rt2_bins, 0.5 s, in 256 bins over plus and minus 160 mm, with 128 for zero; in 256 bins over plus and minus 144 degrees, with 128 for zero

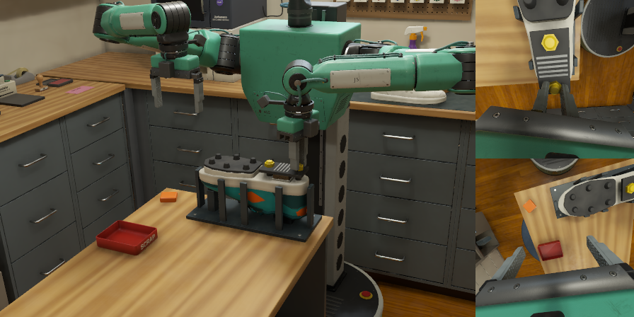R 569 -99 1157, 0 0 -100, 0 100 0, 110. L 501 191 1025, 0 0 -100, -98 19 0, 21. Base. Camera 1653 692 1547, -80 -47 -37, -49 87 -4

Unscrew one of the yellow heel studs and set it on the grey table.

0 128 128 128 128 128 128 0 128 128 128 128 128 128 182 128 128 128
